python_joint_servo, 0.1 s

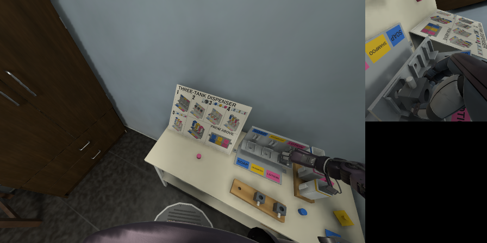R joints -1 75 -26 75 -42 38 49, 420 -461 142, 50 -18 -85, 33 94 0, 30, tips 13 18 104, 20 61 105, 5 61 105, -8 35 47, -18 35 43. Torso joints 796. Base. Head 7 52. Camera 124 5 730, 61 7 -79, 12 -99 0
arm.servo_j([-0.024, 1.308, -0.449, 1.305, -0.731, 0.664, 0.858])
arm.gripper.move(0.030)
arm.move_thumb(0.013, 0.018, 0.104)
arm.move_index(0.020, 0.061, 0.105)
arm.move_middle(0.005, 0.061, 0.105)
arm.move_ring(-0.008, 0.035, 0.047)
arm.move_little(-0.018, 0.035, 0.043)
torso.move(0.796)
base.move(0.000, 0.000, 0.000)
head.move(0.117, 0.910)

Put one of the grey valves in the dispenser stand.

arm.servo_j([0.016, 1.282, -0.464, 1.272, -0.756, 0.678, 0.863])
arm.gripper.move(0.015)
arm.move_thumb(0.014, 0.044, 0.096)
arm.move_index(0.019, 0.047, 0.102)
arm.move_middle(0.004, 0.047, 0.101)
arm.move_ring(-0.008, 0.035, 0.048)
